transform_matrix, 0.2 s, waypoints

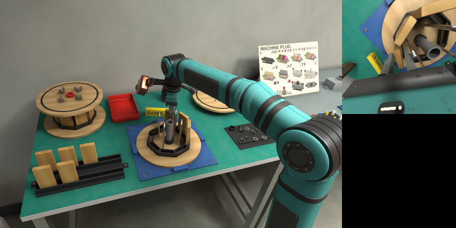R 674 -60 114, 0 0 -100, -73 68 0, 28. Camera 38 474 728, 61 -51 -60, -61 -79 5
matrix: -0.678 -0.735 0.003 0.674 -0.735 0.678 -0.001 -0.060 -0.001 -0.003 -1.000 0.114; gripper: 0.028

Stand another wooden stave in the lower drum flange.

matrix: -0.678 -0.735 0.002 0.673 -0.735 0.678 -0.002 -0.061 0.001 -0.003 -1.000 0.115
